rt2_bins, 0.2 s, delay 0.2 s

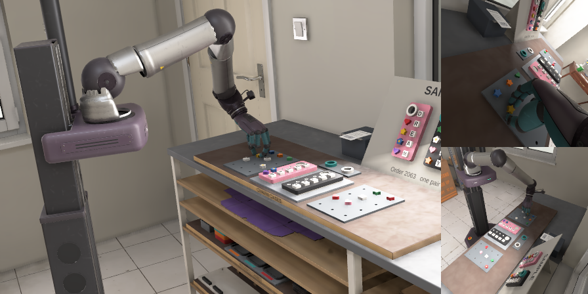R 513 249 41, 0 0 -100, 62 -79 0, 21, tips 15 29 124, 24 65 125, 6 65 125, -10 40 66, -21 40 59. Base. Camera 145 -1604 639, 12 95 -29, 98 -16 -10

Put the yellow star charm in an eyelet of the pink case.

0 128 128 128 128 128 128 221 128 131 128 128 124 128 128 124 128 128 128 128 128 128 128 128 128 128
